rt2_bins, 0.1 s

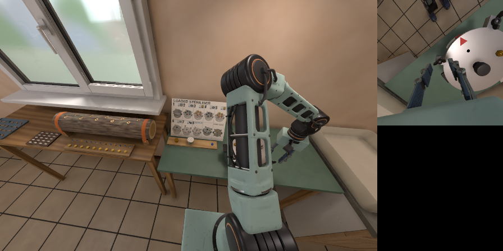R 392 -270 211, 0 0 -100, 39 92 0, 51. Base. Camera 1 143 797, 70 7 -71, 11 -99 0

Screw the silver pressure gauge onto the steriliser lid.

0 132 138 137 128 128 150 134 128 128 128
